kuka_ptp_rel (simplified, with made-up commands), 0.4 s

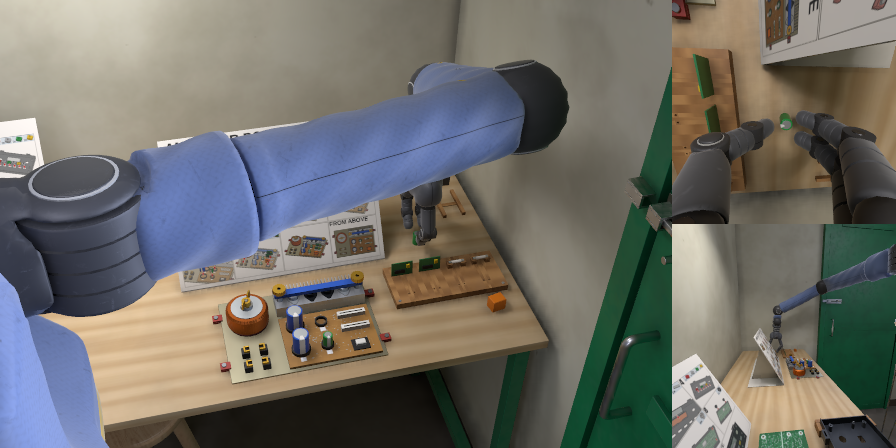R joints 83 79 -111 79 -57 3 97, 619 -833 45, 8 0 -100, 99 -9 8, 27, tips 0 -24 176, 15 25 178, -15 25 178. Torso joints 833. Base. Camera -591 -313 1180, 73 -21 -65, -27 -96 -1

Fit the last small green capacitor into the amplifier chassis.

PTP_REL {A1 -1.04, A2 -0.50, A3 -0.08, A4 -0.57, A5 1.10, A6 0.18, A7 0.09}
GRIP(25.6)
SET_thumb({thumb_x 0.0, thumb_y -0.3, thumb_z -0.4})
SET_index({index_x 0.0, index_y -1.0, index_z -0.1})
SET_middle({middle_x 0.0, middle_y -0.8, middle_z 0.1})
